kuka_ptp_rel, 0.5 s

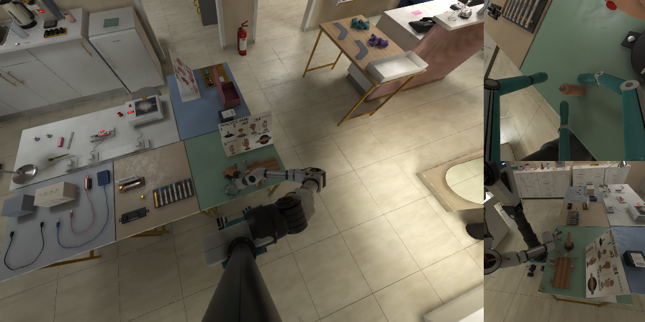R joints 26 52 -76 101 -93 26 -66, 331 -4 46, 10 71 -70, -1 -70 -71, 54, tips 0 -37 200, 27 15 199, -27 15 199. Torso joints 518. Base. Camera 29 -30 1240, 38 -13 -92, -34 -94 0

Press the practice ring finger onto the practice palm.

PTP_REL {A1 15.40, A2 -17.03, A3 -7.59, A4 2.15, A5 -23.09, A6 39.84, A7 23.64}
GRIP(50.4)
SET_thumb({thumb_x 0.0, thumb_y 3.9, thumb_z 0.0})
